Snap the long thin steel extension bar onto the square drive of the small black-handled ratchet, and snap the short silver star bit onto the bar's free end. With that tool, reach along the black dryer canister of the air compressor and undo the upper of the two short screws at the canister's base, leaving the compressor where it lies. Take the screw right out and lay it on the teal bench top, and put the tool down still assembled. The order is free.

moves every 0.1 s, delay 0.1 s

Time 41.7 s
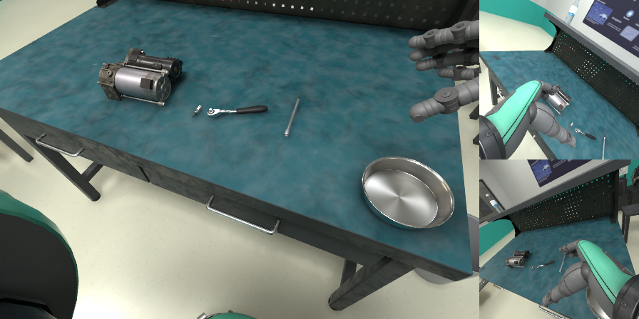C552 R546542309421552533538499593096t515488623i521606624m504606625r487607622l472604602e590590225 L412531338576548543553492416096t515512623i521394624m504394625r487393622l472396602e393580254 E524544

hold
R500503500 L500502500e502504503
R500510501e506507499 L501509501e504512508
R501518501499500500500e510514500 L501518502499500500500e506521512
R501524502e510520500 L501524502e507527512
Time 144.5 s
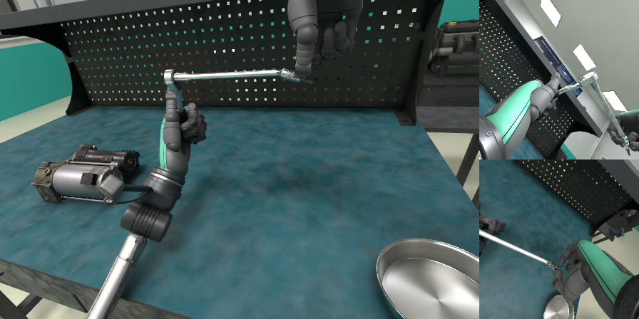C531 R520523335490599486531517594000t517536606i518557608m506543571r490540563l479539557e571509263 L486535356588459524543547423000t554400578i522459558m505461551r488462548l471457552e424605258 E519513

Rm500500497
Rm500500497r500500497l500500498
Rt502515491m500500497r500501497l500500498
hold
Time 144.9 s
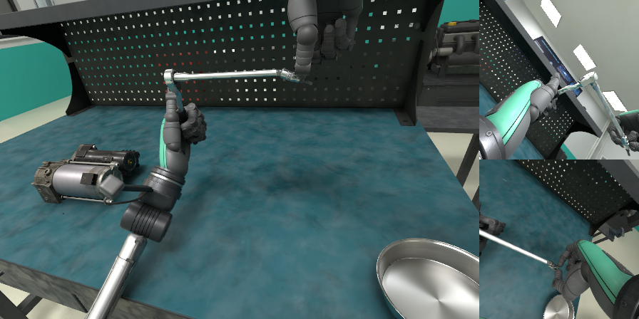C531 R520523335490599486531517594000t518536606i519556609m506543568r490540561l479539555e571509263 L486535356588459524543547423000t553400578i522459558m505461551r488462548l471458552e424605258 E519513

R501501502499500498500m500500497r500501497l500501498 Lt501500500
R501500502499500496500e494492498
R500499502499499495500e493490497 Li500499500m500498502r500499501l500500501
R500499502499499493500m500501498r500501499l500501499
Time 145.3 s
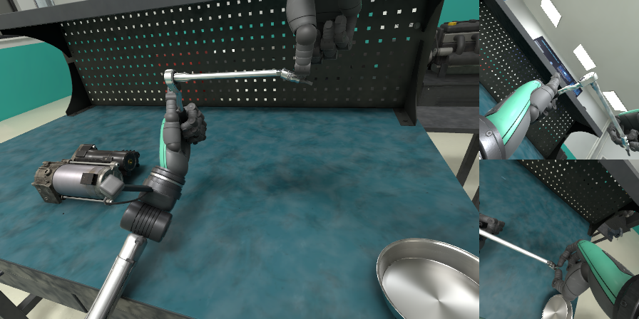C531 R520523335493599485532516593000t518536606i519556609m506543565r490541557l479540552e569507263 L486535356588459524543547423000t554400578i522460558m505461551r488462548l471458552e424605258 E519513

R500499502498499491500 Li500498499m500497502r500498498l500499499
R500499502498498490500e484491499 Li500499500m499498502r500499501l500499500
R500499502498498490500m500501499r499501499l500501499
R500499502498498490500e483491499 Li500498498m499497501r500499498l500499498
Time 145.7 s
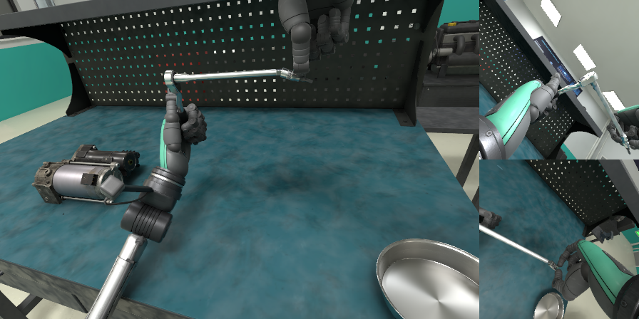C531 R520522335508598483531514594000t518536606i519556609m506544563r490542556l478541551e562503263 L486535356588459524543547423000t554400578i522460559m506461552r488462549l471458553e424605258 E519513

R499499502498498491500 Lm500496501
R499499502498499492500e484491497
R500500502499499494500 Li500498499
R499500503500499495500e491494497 Ll500500499
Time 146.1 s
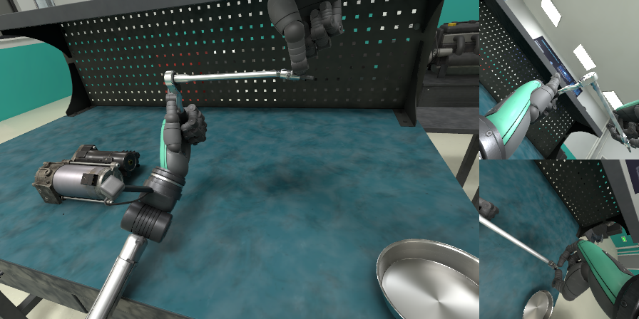C531 R520521335520596480531513594000t518536606i519556609m506545562r489542556l478542550e557500262 L486535356588459524543546423000t554400578i523460558m506461552r488462548l471458551e425605258 E519513

hold
R499501502499500499500
Re496497498 Li500499500m499498502r500499501l500500501
R499501501
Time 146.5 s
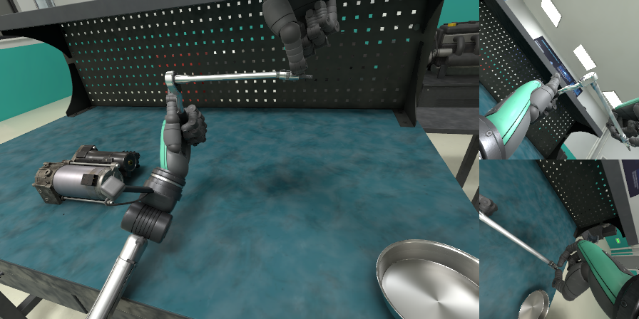C531 R520521335524595480531512594000t517536606i519556609m506545562r489542556l478542550e554499261 L486536356588459524543546423000t554400578i523460558m506461552r488462548l471458551e425605258 E519513

hold
Li500498499m500498501
Lr500498500
R499501502 Li500497498m500496500r500498497l500499497
Lr499498496
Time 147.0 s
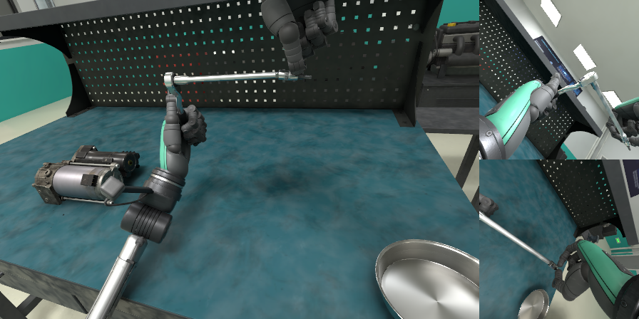C531 R520521335524595480531512594000t517536606i519556609m506545562r489542556l478542550e553498261 L486536356588459524543546423000t554400578i523459558m506461552r488462550l471458552e424605258 E519513

hold
R499501502500499498500
R500500502500498497500 Lr500498498
R500500502499498496500
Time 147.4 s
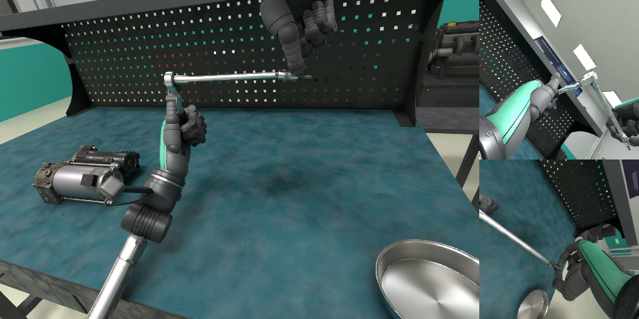C531 R520521335527594480530512595000t517536606i519556609m506545562r489542556l478542550e553498261 L486536356588459524543546423000t554400578i523459558m506461552r488462548l471458550e424605258 E519513

R500500502499498495500
R500499502499498494500 Lt499500500i500498499
R500499502499498494500 Lm499498502r500499501l500500501
R500500501499498496500 L502501500
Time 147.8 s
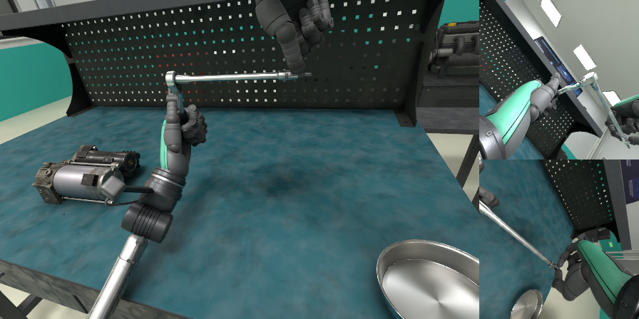C531 R520520336534592479528511595000t517536606i519556609m506545562r489542556l478542550e550498261 L486536356588459524543546423000t554400578i523459558m506461552r488462548l471458550e425605258 E519513

R501500501499498497500
Lm500498501r500499501
hold
hold
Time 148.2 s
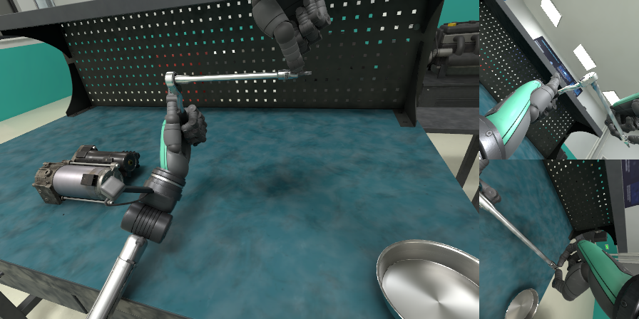C531 R520520336538590479527511596000t517536606i519556609m506545562r489542556l478542550e548498261 L486536356588459524543547423000t553400578i522459558m506461553r488462550l471458551e425605258 E519513

L502501501t501500500m500496500r500498496l500499497
hold
Rt503515492i503485489r500501500
hold
Lt499500500
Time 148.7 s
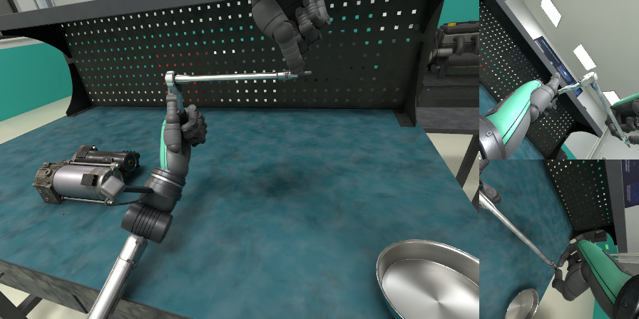C531 R520520336538590479527511596000t517536607i519556609m506545562r490543556l478542550e548498261 L486536356588459524543546423000t554400578i523459558m506461552r488462548l471458549e425605258 E519513

hold
hold
L503502500
L503502500500500499500
R501501500 L504504500499500498500t501500500
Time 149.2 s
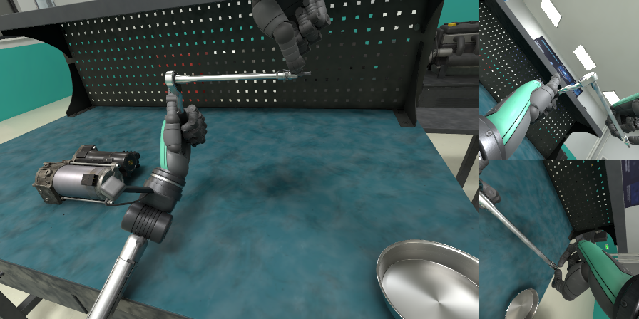C531 R520520336538590479527511596000t518535607i519556608m506545562r490543556l478542550e548498261 L486535356587458525544547423000t553400578i523459558m506461552r488462548l471458549e426605258 E519513

Rt502512494i503489493 L506507501498501498500i500499500m499498502r500499501l500500501
Rt501504498i501496498 L508509502498501497500i500498499
Rt500499500i500501500 L509511503497501497500
L503502504499500500500i500498499
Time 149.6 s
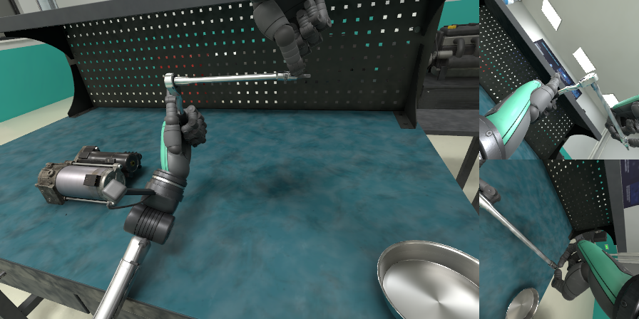C531 R520520335538590480527510596000t519536607i519555608m506545562r490543556l478542550e549498262 L486535356587456525545547424000t554400578i522460558m505461552r488462550l471459550e427606258 E519513

R501502504t499497500i499504501 L503502504499500500500i500497498m500496500r499498497l500499498
Rt500497500 Lr499498496
Rt500493500i499507500m500499502r500499501l500499501 L504503504
Rt500492500i499508500m500499506r500499502l501497503 L503503503
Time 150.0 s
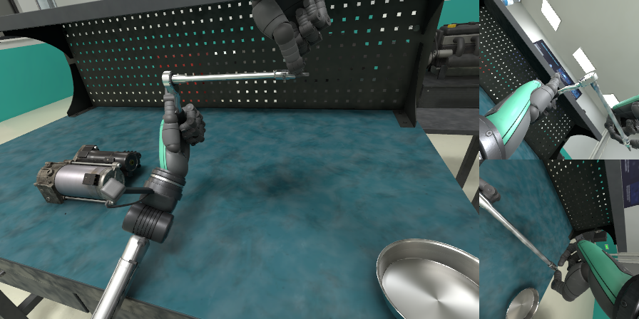C531 R520520335538590480527510596004t518532607i518559609m506545562r490543556l478542550e549498262 L485534356586456525546547424000t554400578i523459558m506461552r488462548l471459549e427606258 E519513

Ri499507499r500498506l500499504 L504503504
Rt499498499m500500506r500499504l501499503 L504503504
Rt500501500m500500506r500497504l501500506 L503503503l499499499
Rt500502500r500499505
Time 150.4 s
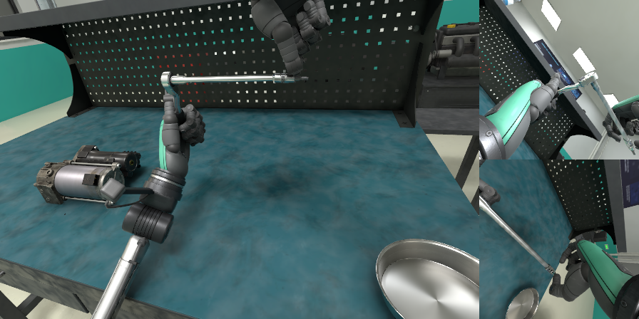C531 R519520335538590480527510596014t517526607i517566608m506544569r490541561l478540554e548498262 L485535356586456525545547424000t554400578i523459557m506461552r488462548l471459549e427606258 E519513

Rm500500504 L503503504
R502502503r500501503l500500502 Ll500499499
R502501503500500501500i500499500 L503503503498500500500
R502499504501500503500 L503504501495501501500
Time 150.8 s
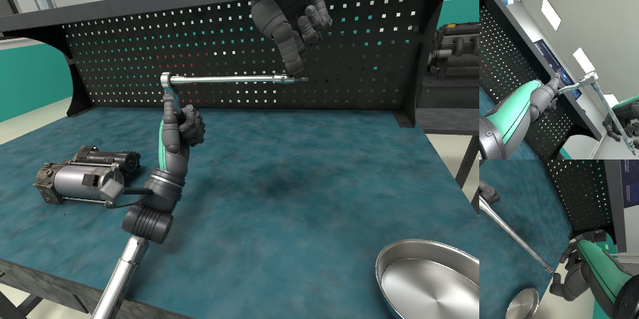C531 R519520335538590480527510596013t518527607i517567608m506544574r490540565l479539559e549498261 L485535356586456525546546424000t554400578i523459557m506461552r488462548l471459549e427606257 E519513

R502495503503501506500 L503504498491501501500l500499499
R502490499505502508500 L500502493489501502500
R499487496506502510500 L498500488487501502500
R499487496507502511500 L497503487484500502500i500498500
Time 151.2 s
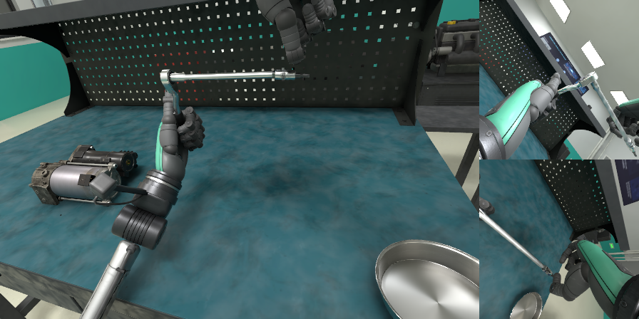C531 R519516335527595485527507596012t518528607i517566608m506544574r490540566l478539560e553496259 L485536353588463530543535417000t554400578i523459557m506461552r488462548l471459548e419604254 E519513

R500491498507502512500 L498505488483500502500
R502496500507502512500 L500505489483501502500
R503500501506502511500 L502504490485502502500
R502500500505502510500e520501496 L501502490487501502500
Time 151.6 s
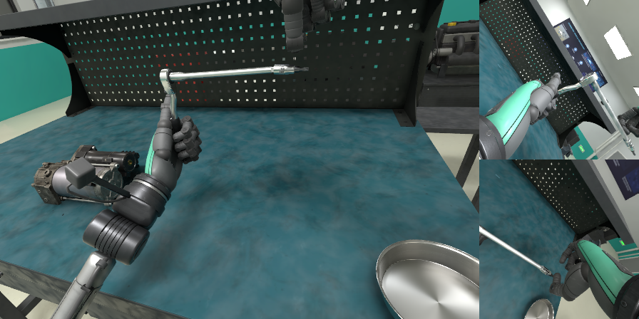C531 R519514335510599495529502596012t518528607i517566608m506544574r490540566l478539560e563496258 L484539348589473537542514410000t554400578i523459558m506461552r488462548l471459548e409600251 E519513

R500500499504501508500 L500501492490501502500
R500500499503501505500 L500501494493501501500e486490502
L500501497496500501500e491494502
R500500500501500501500 L500500499498500501500e497497501
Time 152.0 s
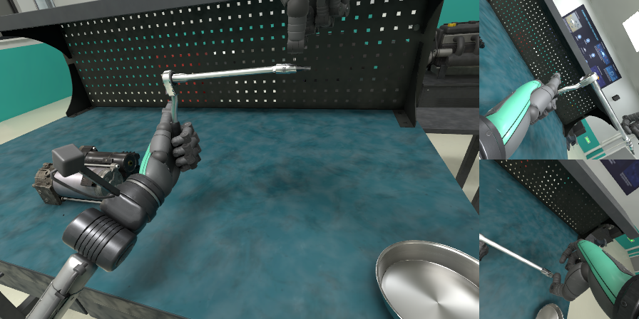C531 R519514336502600500531500595012t518528607i517566608m506544574r490540566l478539560e568497257 L485540346590479539541505409000t554400578i523459558m506461552r488462548l471459548e404597251 E519513

Le499499501
hold
hold
hold
hold
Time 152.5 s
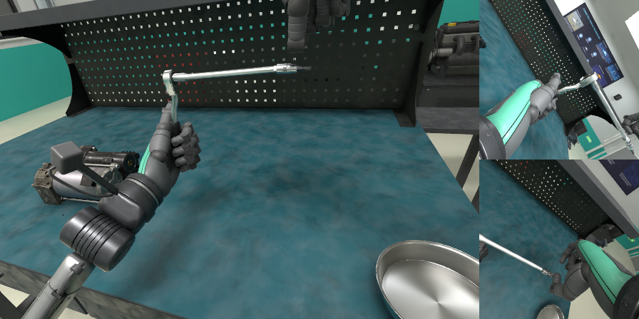C531 R519514336501600500531499595012t518528607i517566608m506544574r490540566l478539560e568497257 L484540346590480539541504409000t554400578i523459558m506461552r488462548l471459548e404597252 E519513

hold
R500500498
hold
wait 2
R500500498
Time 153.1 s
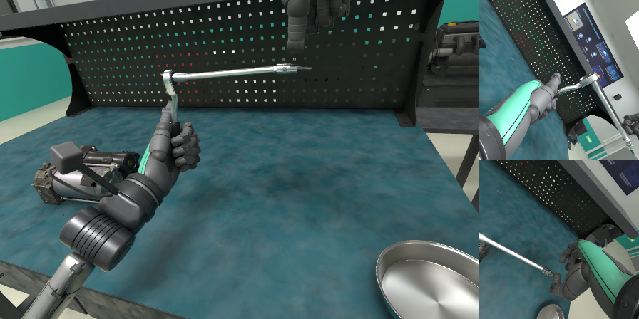C531 R518514335501600500531499595012t518528607i517566608m506544574r490540566l478539560e569497257 L484540346590480539541504409000t554400578i523459558m506461552r488462548l471459548e403597252 E519513

R501502497499501500500
R502504495
R502506494500501500500
R501507494500501501500
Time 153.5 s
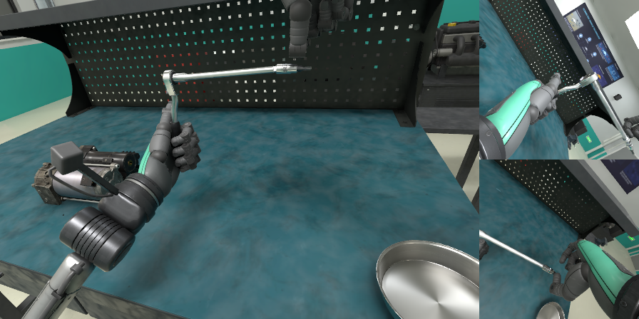C531 R519515334501600500532500595012t518528607i517566608m506544574r490540566l478539560e570497256 L484540346590480539541504409000t554400578i523459558m506461552r488462548l471459548e404597252 E519513

R501507495
R501507498
R500507499
R499506499
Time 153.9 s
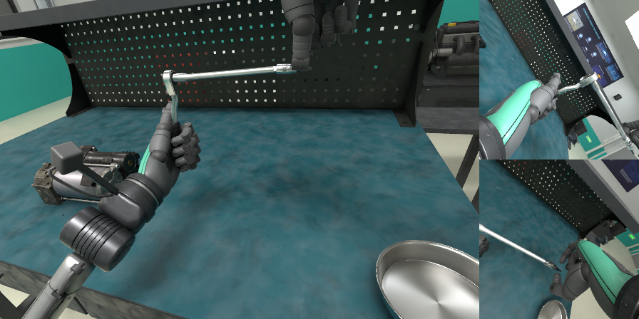C531 R519519332500600500532500595012t518528607i517566608m506544574r490540566l478539560e573498256 L484540346590480539541504409000t554400578i523459558m506461552r488462548l471459548e403597252 E519513

R500504499
hold
R500500500500501500500
Rt500502500i500497500
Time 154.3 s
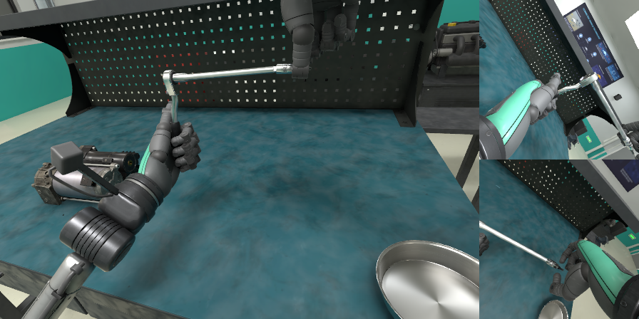C531 R519520332500600500532500595012t518528607i517566608m506544574r490540566l478539560e573499256 L484540346590480539541504409000t554400578i523459558m506461552r488462548l471459548e403597252 E519513

Rt500505500i501495500
hold
Ri501495500
Ri500495500
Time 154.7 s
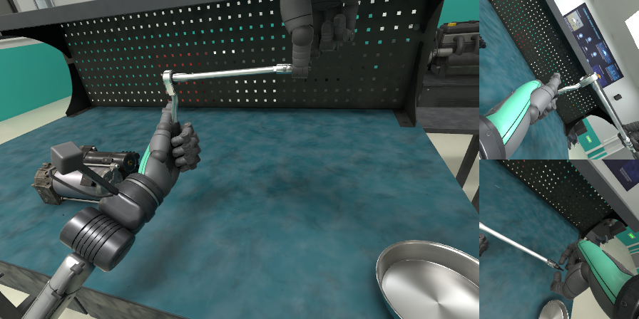C531 R519520332500600500533500594006t518532607i518562608m506544574r490540566l478539560e573499256 L484540346590480539541504409000t554400578i523459558m506461552r488462548l471459548e404597252 E519513

Rt500502499i500495500
Rt500502500i500495500
Rt500503500i501495500
Rt500503500i501495500
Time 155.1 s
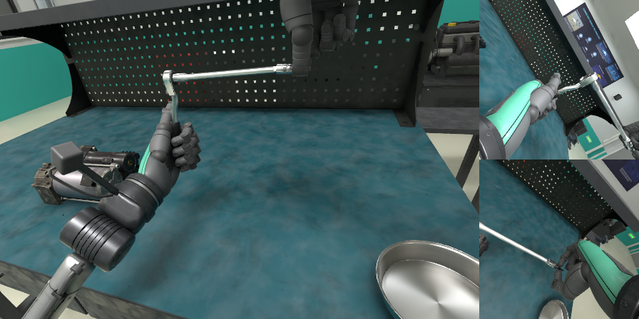C531 R519520332500600500533500594001t518534607i519556608m506544574r490540566l478539560e573499256 L484540346590480539541504409000t554400578i523459558m506461552r488462548l471459548e404597252 E519513

Rt500503500i501495500
Rt500501498i500497498
Rt501506496i501493495m500500497r500500498l501500498 Lm499498502r500499501l500500501
Rt501512492i502490491r500500497
Rt501508496i502493496m500500497l501500497
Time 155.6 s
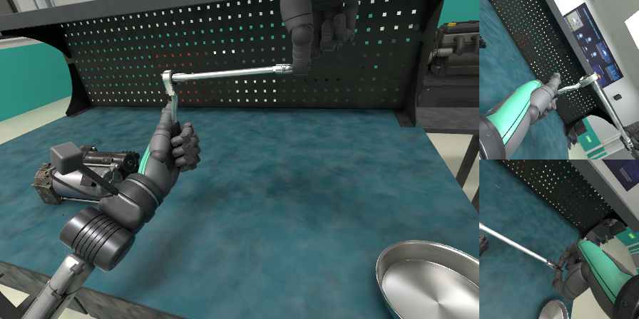C531 R519520332500600500533500594000t518535606i519553608m506544574r490540565l479539559e573499256 L484540346590480539541504409000t554400578i523459558m506461552r488462548l471459549e403597251 E519513

Rt501507498i501494498m500500497r500500497 Lm500497500r500499498l500499498
Rt501506498m500500497r500500497l501500497 Lm500496500r500499497
Ri500494497m500500497 Lm500498501r500499501l500500501
Ri501493496m500500497r500500497l500500498 Lr500499501l500500501
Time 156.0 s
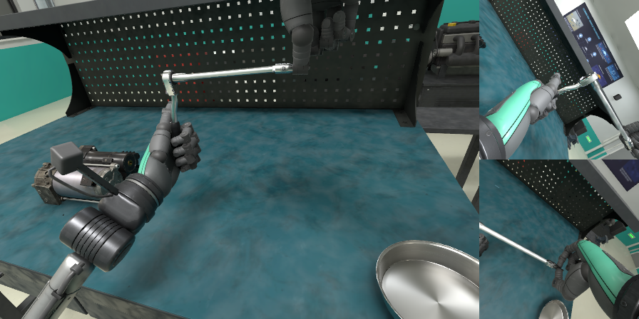C531 R519520332500600500533500594000t518537606i520553608m506544569r490540562l479539556e573499256 L484540346590480539541504409000t554400578i523459558m505461553r488462548l471459548e403597251 E519513

Rm500500497l500500498 Lm500497500r500499498l500499499
Lm500498501r500499501l500499501
R499499499500500499500m500500497r500501498l500501498 Lr500499500l500499501
R498499500499500497500 Ll500499501
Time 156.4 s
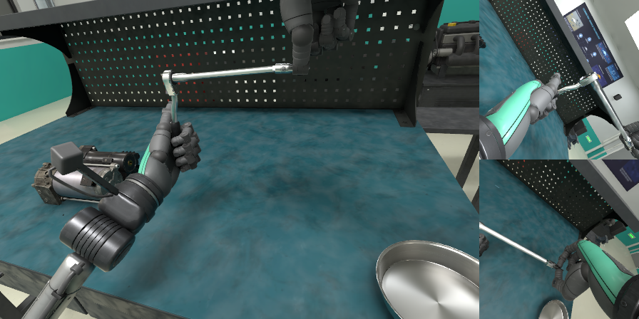C531 R519520332500600500533500594000t518537606i520553608m506544566r490540559l479539553e573499256 L484540346590480539541504409000t554400578i523459558m505461553r488462549l471459549e403597251 E519513

R497499500499500496500 Lm500498500r500498500
R496499500i500493495m500501498r500501499l500501499 L500499500500500501500i500498499m500496500r500498496l500499497
R496499501500500499500t502508496i501491494m500501499 L501499499501500503500i500499500m500498500r500499498l500500499
R495500501l500501499 L501500499i500498499r500499501l500499501
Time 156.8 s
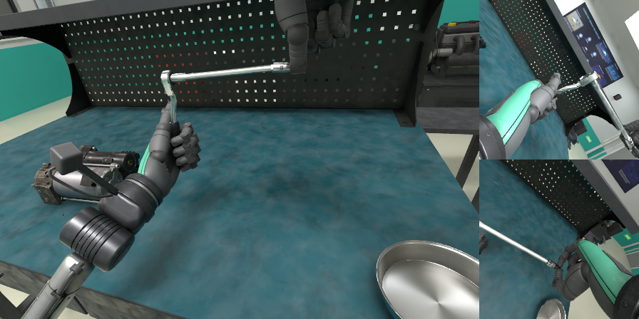C531 R518520333504600498533500594000t517536606i519553608m506545563r490541557l478541552e570498257 L484540346590480539541505409000t554400578i523459558m506461553r488461549l471459549e403596252 E519513

R494500500500501500500r499501499 L501500499501500503500t501501500r500499500l500499501
R494500500t502510495i502490493 L502500499501500504500t504502501r500498500
R494500500500501500500t503511495i503489493r499501499 L503499499501500505500t507503502m500496500r499498496l500499496
R494500501t503513494i503487492r500501499 L504499498501500505500t510504502i500498499
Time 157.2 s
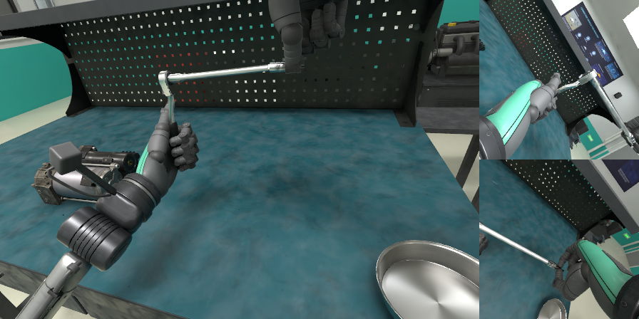C531 R517520333505600498534500594000t517537605i519553608m506545563r490542556l478542551e569498257 L484541346590482539540507409000t554400577i523459558m506461553r488462550l471459551e401595252 E519513

R493500501t504514493i503486490 Lt508504502
L505499498501500504500
Rt505514493i504485490 L505499498m499496500r500498498
hold
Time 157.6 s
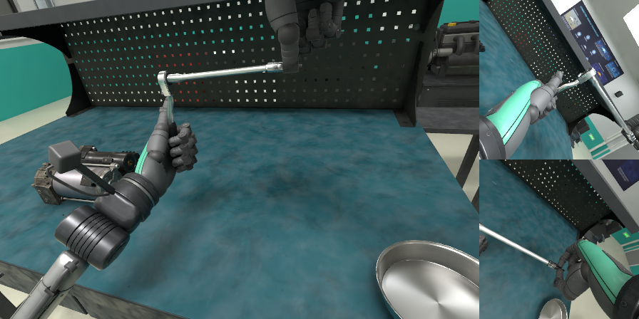C531 R516520333505600498535500594000t516538605i519553608m506545563r490543556l478542551e567498258 L484541346591484538540507409000t561401578i523458558m506460553r488462548l471459548e400594252 E519513

hold
R493501500500500499500 L505499498502499506500
R490501500500501499500 L506499497502499508500
R488500501500501500500 L506500497502500510500
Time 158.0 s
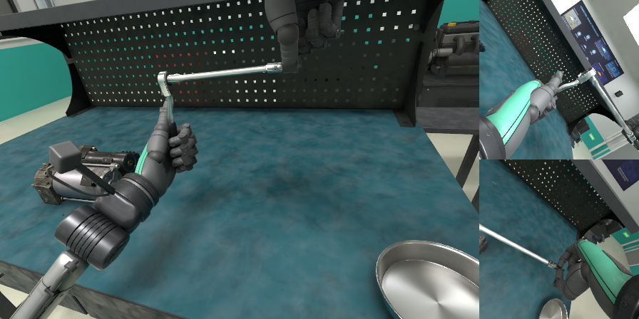C531 R516520333505600498536500593000t516538605i519553608m506545563r490543556l478542551e566498258 L483542347591485539540508409000t561401577i523458558m505460552r488462548l471460548e399594252 E519513

R487500501t504514492 L507499497503500510500
L508499497503500509500i500498498
hold
hold
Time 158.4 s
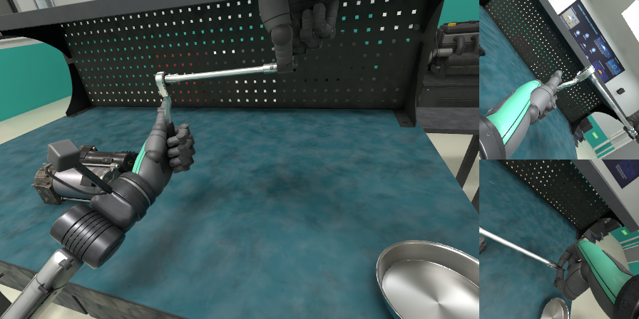C531 R515520334505600498538500592000t515539605i519553609m506545563r490543556l478542551e565498258 L483542347592488538539510409000t561400576i523458558m505460553r488462549l471460548e397592252 E519513

hold
R494501499 L509497496502499505500
R497501498 L509497496501499503500
R500500497e503497497 L509496497501499502500
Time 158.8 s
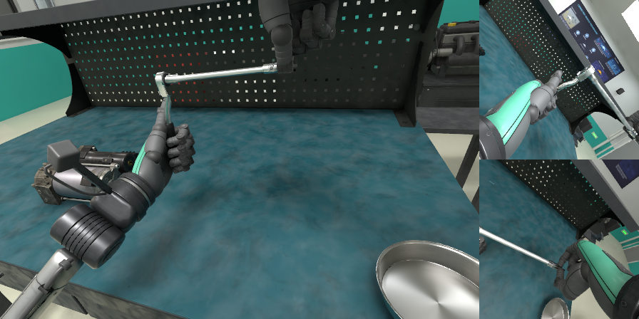C531 R515520334504600498538500593000t515539605i519553609m506545563r490543556l478542551e566498258 L483542346591486538540509409000t561400576i523457558m505460553r488462549l471460548e399593251 E519513

R502500497500498499500 L507496498500499500500
R503500498 L505496498500499499500
R505501498500498500500 L504497498500499499500l500499499
R505500498 L502497499500500499500
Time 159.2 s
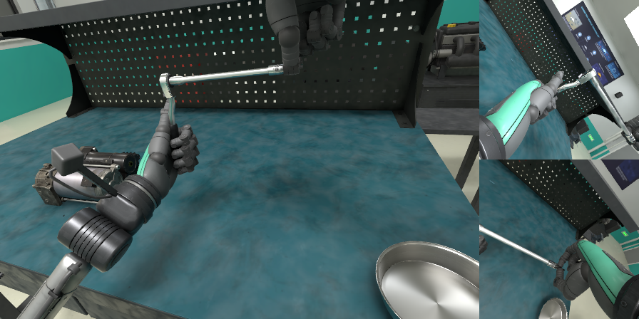C531 R517520333505600498536500593000t516539605i519553609m506545563r490543556l478542551e569498257 L484541346590482539541506409000t562402579i523458558m505460552r488461548l471459547e403597251 E519513

R504500498 L501497499499500498500
R503499499t502510496i503488492
R503500499t501508497i502490493 L499498500l499499499
Rt501509496i502488492 L499498500500500499500
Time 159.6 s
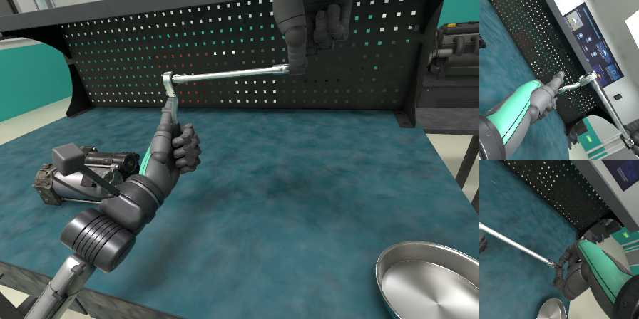C531 R518520333505600498535500594000t517539605i519553609m506545563r490543556l478542551e570498257 L485541346590480539541504409000t564404579i523458558m505460552r488461548l471459546e404597251 E519513

Rt502511494i503487491 L499499500
Rt502513493i502485490 Ll500499499
Rt502514492i503484488
Rt501511495i502488492
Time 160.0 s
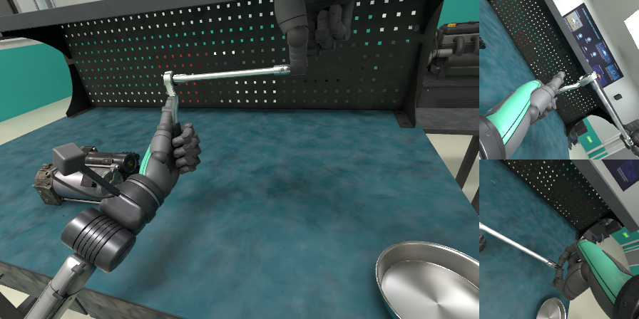C531 R519520333505600498535500594000t517538605i519553609m506545563r490543556l478542551e570498257 L485541346590481540541505409000t564404580i523458558m505461552r488461548l471459546e404597251 E519513

R499499500t500504499i501496498 Ll500499499
R498499500t500499500i501500500 L499499500500500500500e495497502
Rt500498500i500501500 Le495496502
R500500500t501498500i500501500 Ll500499499
